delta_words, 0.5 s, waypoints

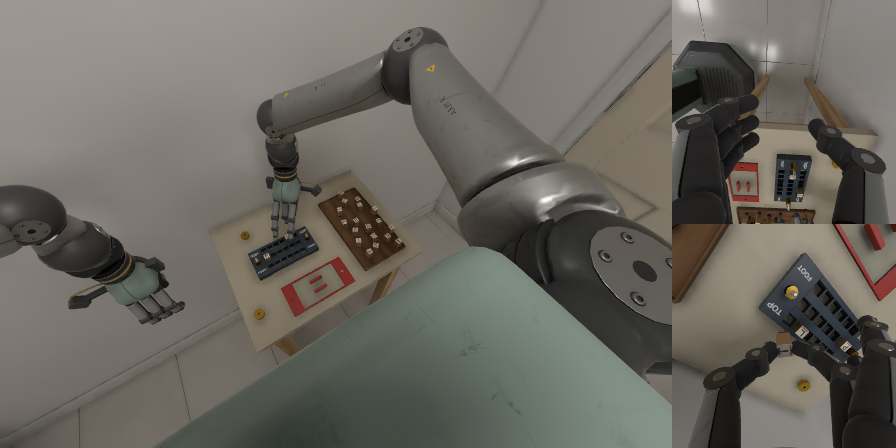R -134 610 442, -3 98 -18, -19 -18 -97, 10, tips 0 -14 144, 23 80 145, 0 14 146, -23 77 145. L -387 558 179, 0 100 0, -52 0 86, 52, tips 0 35 145, 23 -34 147, 0 -34 147, -23 -34 147. Base. Head -31 56. Camera 1506, 0 83 56, 100 0 0

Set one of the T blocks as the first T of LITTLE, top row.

R left 51 down 16 near 49 tipnear 4 ccw 41 tipleft 8 close 10t500512495i500500500m500481491r500500500 L right 0 close 1t500499500i500500500m500500500r500500500 B500500500
